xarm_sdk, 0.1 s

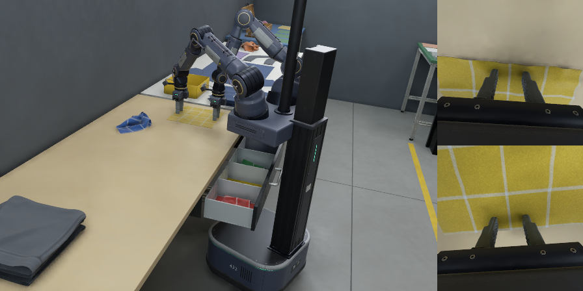R 372 -11 817, 0 0 -100, 35 -94 0, 41. L 570 64 817, 0 0 -100, 34 -94 0, 38. Base. Camera -880 1708 1633, 52 -74 -42, -79 -61 8
right.set_servo_cartesian([371.6, -10.6, 817.0, -179.8, -0.1, 20.3])
right.set_gripper_position(316)
left.set_servo_cartesian([570.3, 64.3, 817.2, -180.0, 0.2, 20.2])
left.set_gripper_position(297)
base.move(0.0, 0.0, 0.0)

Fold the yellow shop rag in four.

right.set_servo_cartesian([371.5, -10.7, 817.1, -179.7, 0.0, 20.4])
left.set_servo_cartesian([570.1, 63.8, 817.3, -180.0, 0.2, 20.2])
left.set_gripper_position(321)
